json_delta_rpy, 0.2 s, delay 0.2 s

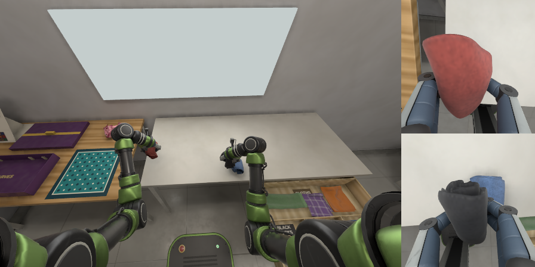R 511 -184 907, 25 0 -97, 0 -100 0, 14, tips 0 -15 144, 12 16 146, -12 16 146. L 590 256 922, 22 0 -98, 0 -100 0, 15, tips 0 15 144, 12 -16 146, -12 -17 146. Base. Head -3 49. Camera 112 -3 1606, 66 -3 -75, -5 -100 0

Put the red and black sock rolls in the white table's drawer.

{"right": {"grip": 0.00}, "left": {"grip": 0.00}, "base": {"forward": -5.6, "left": -6.0, "turn_left": 0.0}}
